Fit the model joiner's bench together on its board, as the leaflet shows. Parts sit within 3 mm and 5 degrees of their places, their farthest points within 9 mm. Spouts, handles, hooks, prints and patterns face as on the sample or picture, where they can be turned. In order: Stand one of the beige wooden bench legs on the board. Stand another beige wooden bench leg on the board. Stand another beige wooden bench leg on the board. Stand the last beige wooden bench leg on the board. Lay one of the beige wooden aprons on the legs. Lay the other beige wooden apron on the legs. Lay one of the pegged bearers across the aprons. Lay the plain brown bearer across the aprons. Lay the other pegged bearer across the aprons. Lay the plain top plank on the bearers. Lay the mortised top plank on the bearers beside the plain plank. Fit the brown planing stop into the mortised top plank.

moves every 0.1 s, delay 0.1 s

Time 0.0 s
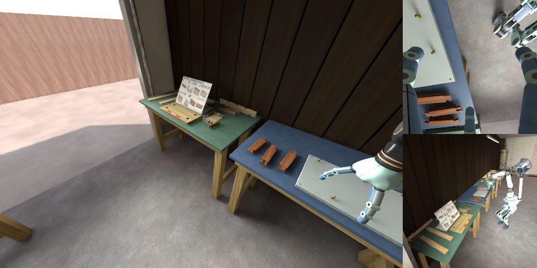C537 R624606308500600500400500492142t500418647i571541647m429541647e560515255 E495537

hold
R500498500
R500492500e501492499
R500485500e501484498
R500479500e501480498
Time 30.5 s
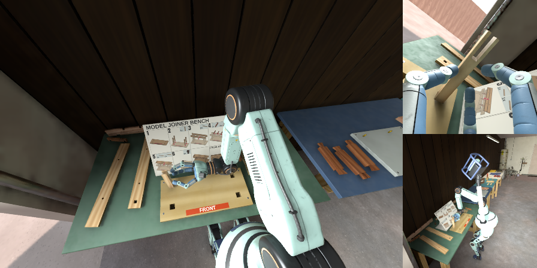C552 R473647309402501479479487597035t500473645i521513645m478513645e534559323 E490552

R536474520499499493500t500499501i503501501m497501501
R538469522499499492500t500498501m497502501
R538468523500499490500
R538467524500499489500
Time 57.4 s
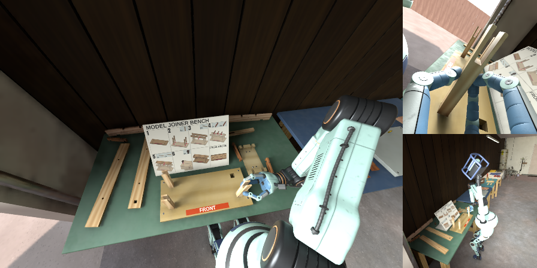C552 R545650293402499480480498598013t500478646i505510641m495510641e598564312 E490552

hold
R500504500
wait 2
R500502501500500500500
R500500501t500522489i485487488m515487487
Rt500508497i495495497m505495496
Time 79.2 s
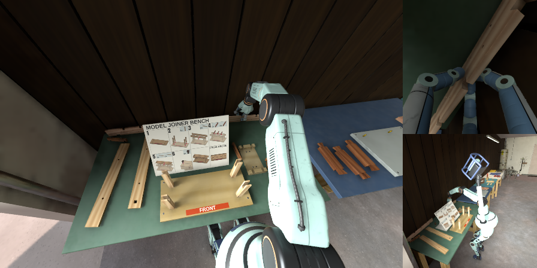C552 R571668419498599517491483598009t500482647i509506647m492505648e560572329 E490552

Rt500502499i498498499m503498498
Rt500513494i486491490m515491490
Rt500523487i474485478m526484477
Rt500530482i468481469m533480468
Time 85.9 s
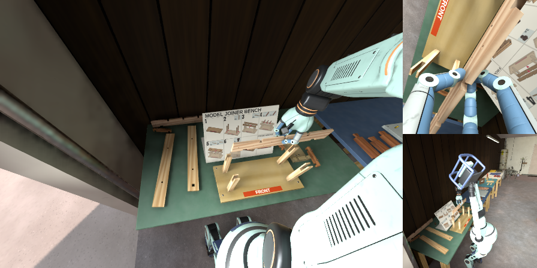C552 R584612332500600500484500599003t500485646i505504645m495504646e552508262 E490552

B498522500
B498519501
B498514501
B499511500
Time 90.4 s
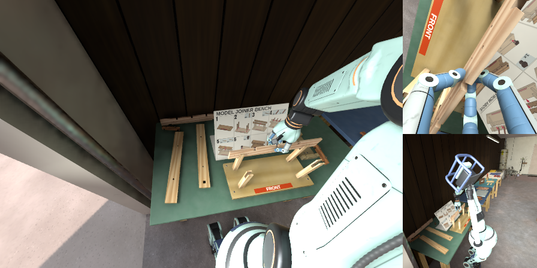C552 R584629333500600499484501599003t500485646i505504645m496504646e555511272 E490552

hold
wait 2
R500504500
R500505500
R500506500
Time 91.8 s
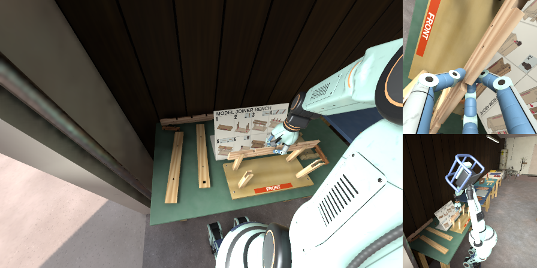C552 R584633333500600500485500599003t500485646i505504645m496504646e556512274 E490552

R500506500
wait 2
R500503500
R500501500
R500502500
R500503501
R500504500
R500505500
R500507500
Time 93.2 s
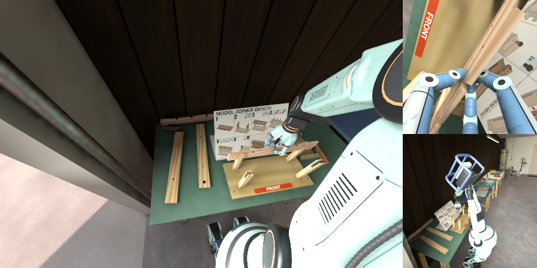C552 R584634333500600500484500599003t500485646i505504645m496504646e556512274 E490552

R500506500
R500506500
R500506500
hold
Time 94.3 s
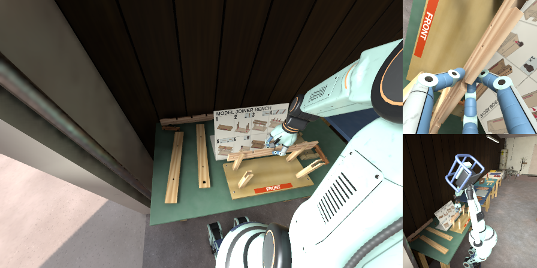C552 R583635333500600500484500599006t500482647i507505646m494505647e557513275 E490552

Rt500490500i511506500m487507500
Rt500489500i511506501
Rt500495500i510505501m490505501
Rt500503500
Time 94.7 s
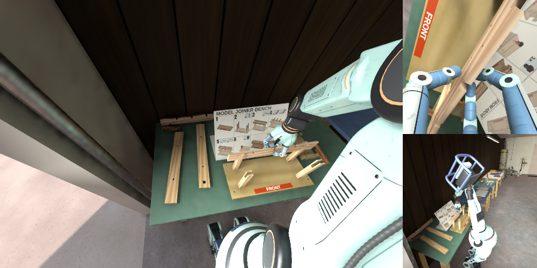C552 R583635333500600500484500599024t500474646i514509646m485510646e557513275 E490552

hold
Rm499500500
Rm499500500
hold
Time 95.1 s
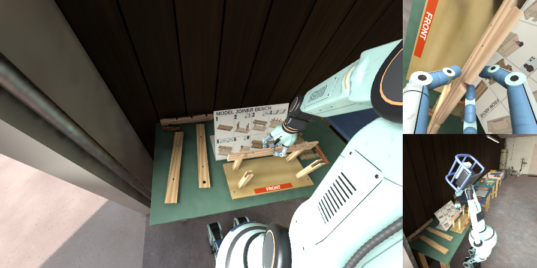C552 R583635333500600500484500599030t500477646i520512646m481512647e557513275 E490552

hold
R500491500
R499481501t500498500i502501500m498501500
R494474504
R487471509
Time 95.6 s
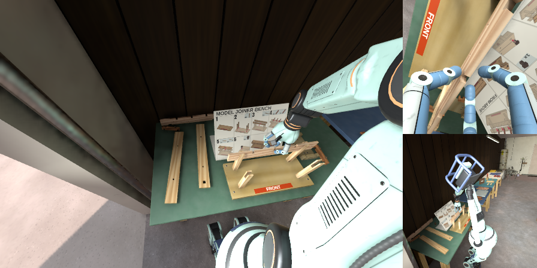C552 R583629333500600500485500599032t500476646i520512646m480512647e556512272 E490552

R478470517
R470470524
R465471527
R463472529
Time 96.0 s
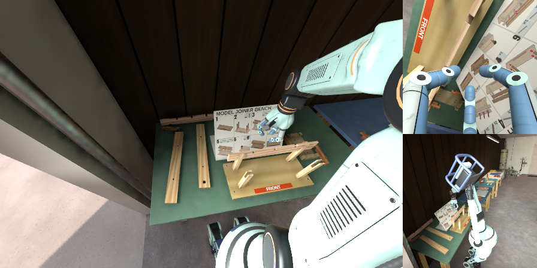C552 R571614343501600500485500599034t500475646i522513646m478513647e552510269 E490552

R462474531
R461476532501500501500
R461480534
R462484536
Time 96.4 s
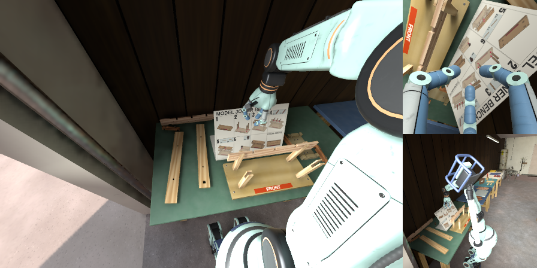C552 R556605356501600501485499599034t500475646i522513646m478513647e550511272 E490552

R462489538501500501500
R463493539502500501500
R463498541
R463503541502499501500
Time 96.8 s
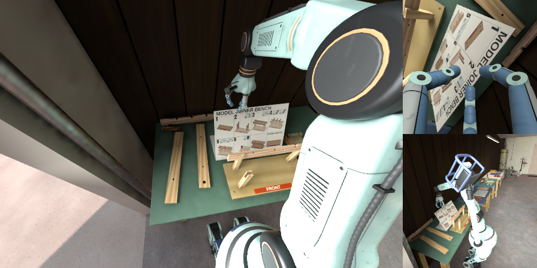C552 R537600375500600502485498599034t500475646i522513646m478513647e545519289 E490552

R462511540
R463517536502500501500
R462523533503500501500
R463528530503500501500
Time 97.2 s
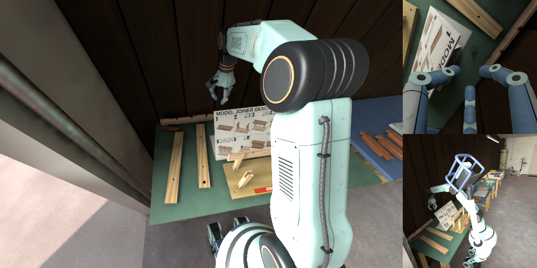C552 R521607391500600504484496599034t500475646i522513646m478513647e538532303 E490552

R464532527503500501500
R465535525504500501500
R465537523504500501500
R466539521504500501500
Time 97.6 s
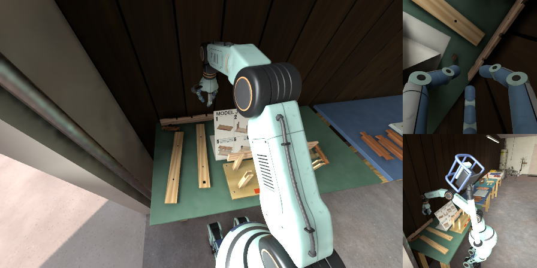C552 R505622402499600508484492598034t500475646i522513646m478513647e529546314 E490552

R467540521504500501500
R467539520504500501500
R470537518504500501500
R473535516503500501500
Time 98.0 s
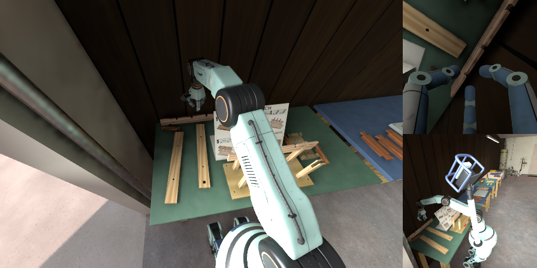C552 R492637410498599512484488598034t500475646i522513646m478513647e523559320 E490552

R477531514503500501500
R483527511503500501500
R491522507
R496519504
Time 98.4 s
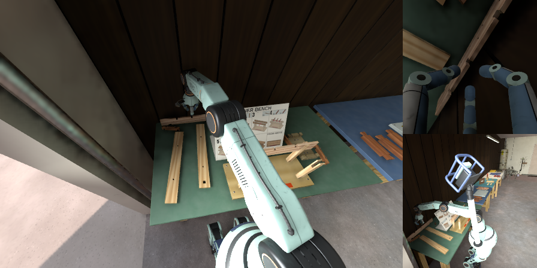C552 R484651416497599516485484598034t500475646i522513646m478513647e517578325 E490552

R499512502
hold
hold
hold
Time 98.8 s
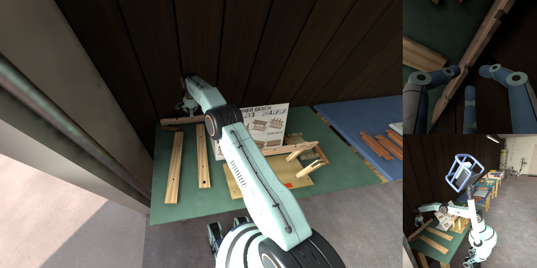C552 R483654416497599516485484597034t500475646i522513646m478513647e516580325 E490552

R500506501
R501513503500500499500
R502520504
R501522504
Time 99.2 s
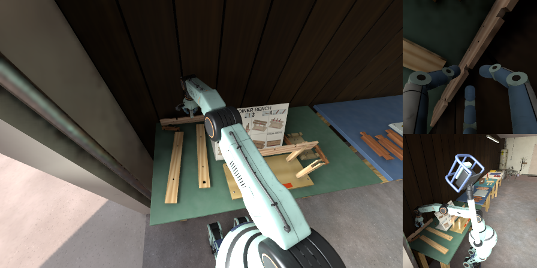C552 R484659417498599516485484597034t500475646i522513646m478513647e516586326 E490552

R500520503501500500500
R500518502
R500513501
R500509501
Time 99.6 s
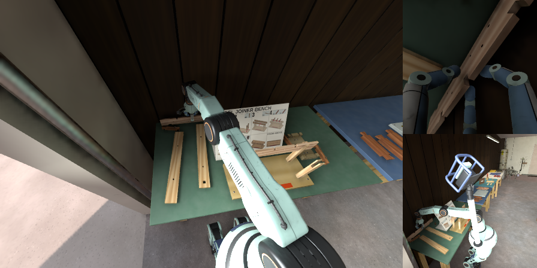C552 R484666418498599517485483597034t500475646i522513646m478513647e516590327 E490552

hold
hold
Rt500505500i496498500m505497500
hold
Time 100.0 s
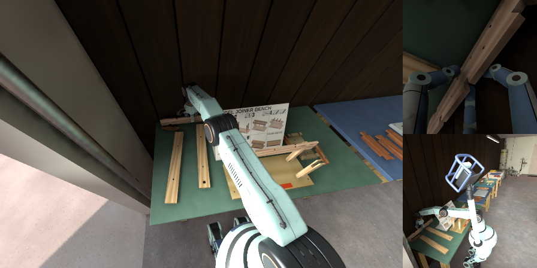C552 R484667418498599517485483597033t500476646i521513646m479512647e516592327 E490552

Ri496497500
Rt500505500i496497500m505497500
Rt500505500i496497500m505497500
Ri496498500m505497500
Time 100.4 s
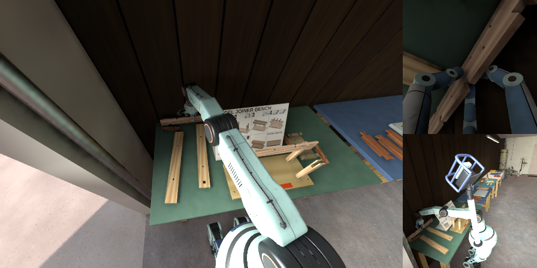C552 R484667418498599517485483597020t500482646i516509647m485509647e516592327 E490552

Rt500505500i496498500m505497500
Rt500501500i496498500m505497499
Rt500499500i496497500m506496499
Ri495497500m506496499
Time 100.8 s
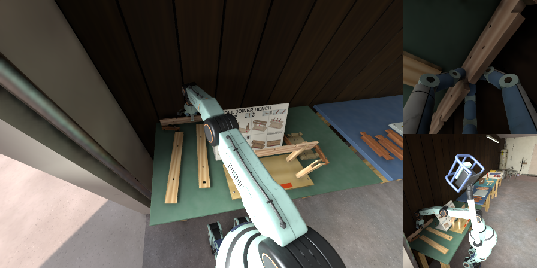C552 R484667418498599517485483597014t500484647i513508647m489507647e516592327 E490552

Ri495497499m505496499
Ri495497499m505496499
Ri495497499m505496499
hold
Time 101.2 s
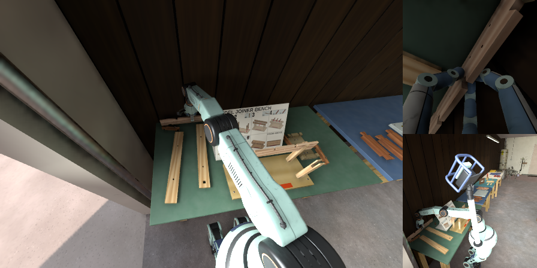C552 R484667418498599517485483597008t500482647i508505647m493505648e516592327 E490552

Ri495497500
Rt500512495i488492492m514491491
Rt500522488i476486480m526484478
Rt500530482i468481468m534480467
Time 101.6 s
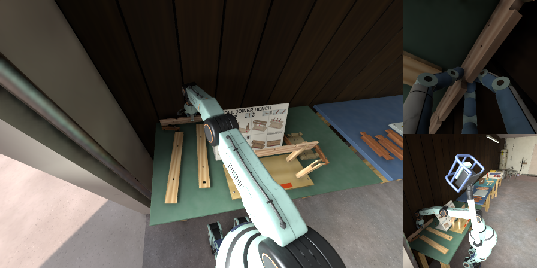C552 R484667418498599517485483597004t500483647i506504647m495503647e516592327 E490552

hold
Ri469482470
hold
hold
R500491500
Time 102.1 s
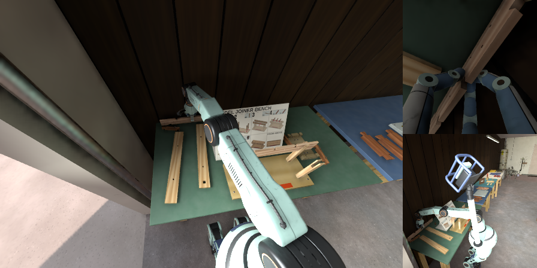C552 R484668418498599517485483597003t500484646i505503646m495503647e516592327 E490552

R500481499
R504473496
R509469493
R517463489
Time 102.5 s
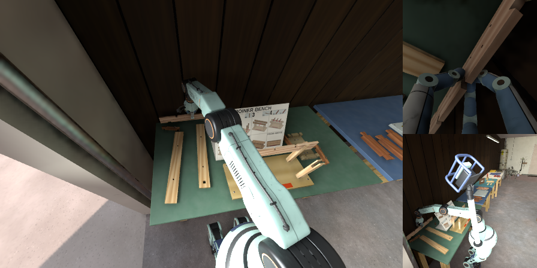C552 R486657417498598517485483597003t500484646i505503646m495503647e517580326 E490552

R523460485
R527456482499500499500
R527456481
R527457481
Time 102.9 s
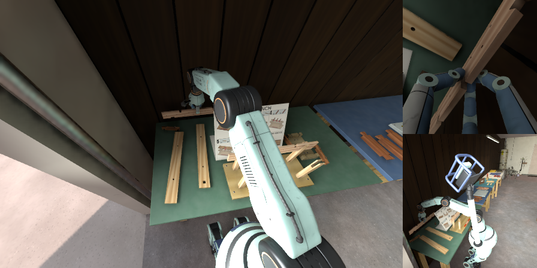C552 R496639409498599517484483597003t500484646i505503646m495503647e524556319 E490552

R528457481499500500500
R528456481
R528458481498500500500
R529459480
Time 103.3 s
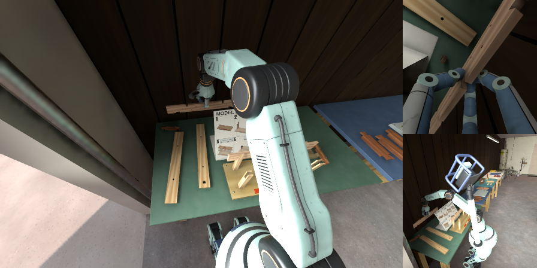C552 R508621401498599516484484597003t500484646i505503646m495503647e532539309 E490552

R529459478498500499500
R529460476
R531463473
R532467470498500500500
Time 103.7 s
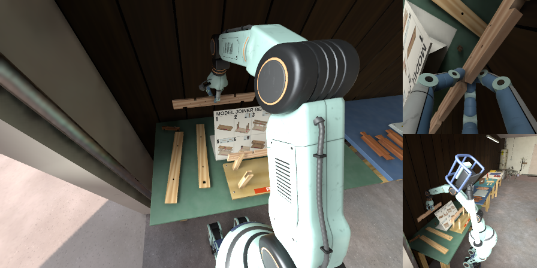C552 R519606392498599515484485598003t500484646i505503646m495503647e537529300 E490552

R532473466
R531484462498500499500
R531494458498500499500
R531501457498500499500
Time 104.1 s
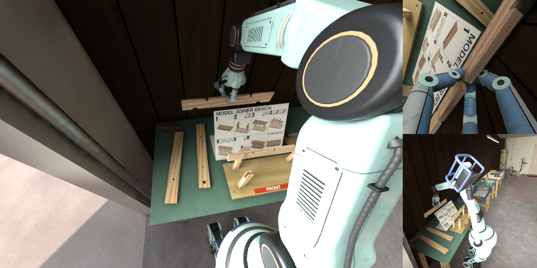C552 R535596374499599513484487598003t500484646i505503646m495503647e545515281 E490552

R531506457498500499500
R532508458
R533508458498500500500
R533508459497500500500
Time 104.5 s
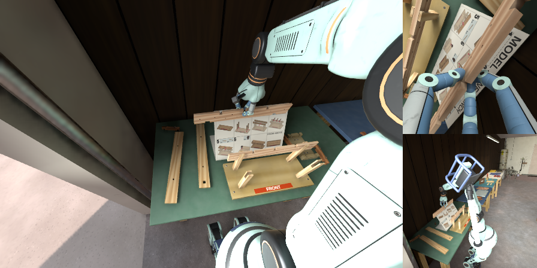C552 R549599355499599511484489598003t500484646i505503646m495503647e548509265 E490552

R534509459
R534509460498500499500
R535510459
R535510461498500499500
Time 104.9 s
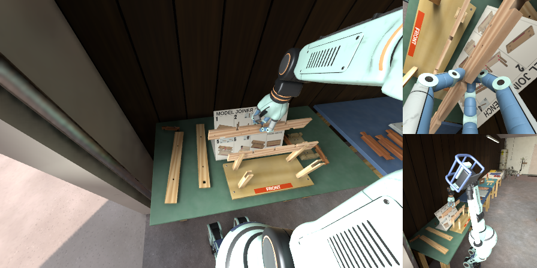C552 R562603339499600509484491598003t500484646i505503646m495503647e548507255 E490552

R535509461497500499500
R534509462497500499500
R532510463
R529510467498500499500
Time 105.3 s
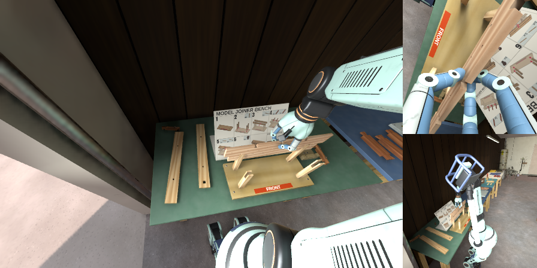C552 R578608319499600506483493598003t500484646i505503646m495503647e545506245 E490552

R525510472
R519513480498500499500
R512515488
R506516494
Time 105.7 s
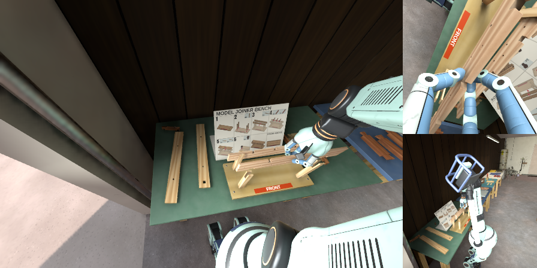C552 R586613310499600505483495598003t500484646i505503646m495503647e543506245 E490552

R502514499
R500508500
R500503500
hold
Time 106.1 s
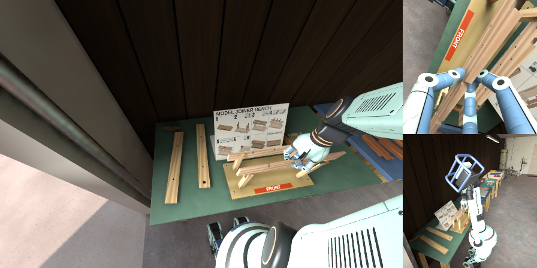C552 R587618309500600504483496599003t500484646i505503646m495503647e545506248 E490552

hold
R500501501499501499500
R499503501498501498500
R499504500
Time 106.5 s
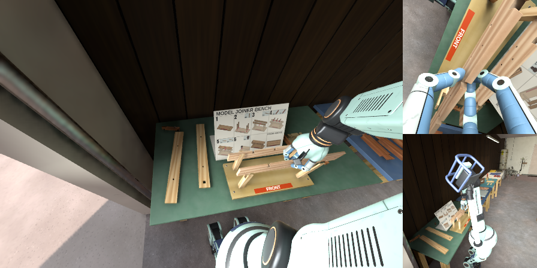C552 R587619310501600503484497599003t500484646i505503646m495503647e545506249 E490552

R500504500
R500505500
R500505500
R500505500
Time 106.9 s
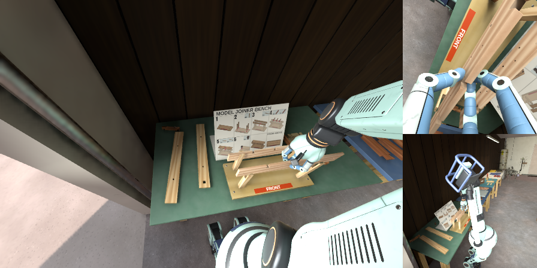C552 R587621310501600502484498599003t500484646i505503646m495503647e546506250 E490552

R500505500i470482471
R499506499
R499506499
R500505500
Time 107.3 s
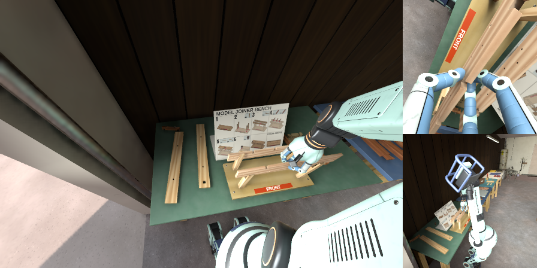C552 R587623309501600502484498599003t500484646i505503646m495503647e547506251 E490552

R501505500
R500503500
hold
hold
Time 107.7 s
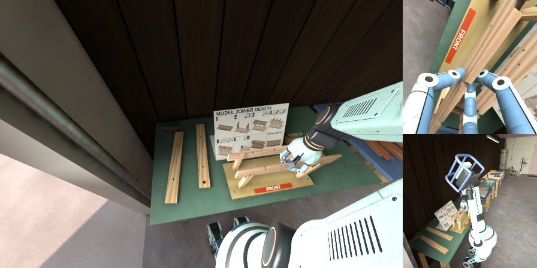C552 R587624309502600503484498599003t500484646i505503646m495503646e548506252 E490552

R500505500
R500509500
R501511501
R501511501
R500511500
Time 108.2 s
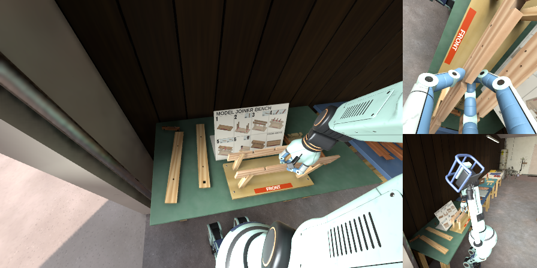C552 R587627310501600502484498599003t500484646i505503646m496503646e549507255 E490552

R500510500
R500507500
hold
R500503500
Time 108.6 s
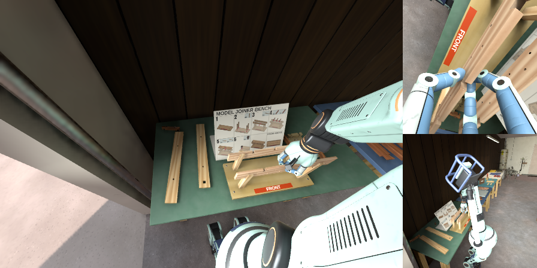C552 R587629310501600502484498599003t500484646i505503646m495503646e550507256 E490552

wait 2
R500503500
R500504500
R500505500
R500505500
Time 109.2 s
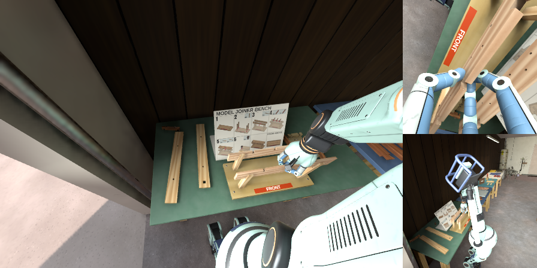C552 R587630310501600502484498599003t500484646i505503646m495503646e550507257 E490552

R500505500
R500505500
R500505500
R500504500500501500500
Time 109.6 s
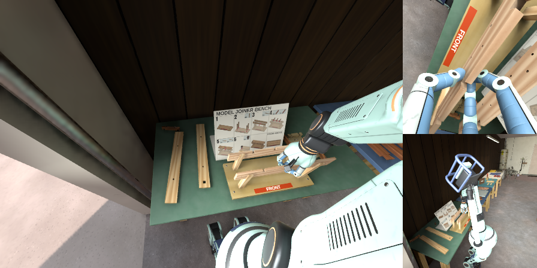C552 R587631310502600502484498599003t500484646i505503646m495503646e551507258 E490552

R500504500
R500505500
R500505500
R500505500
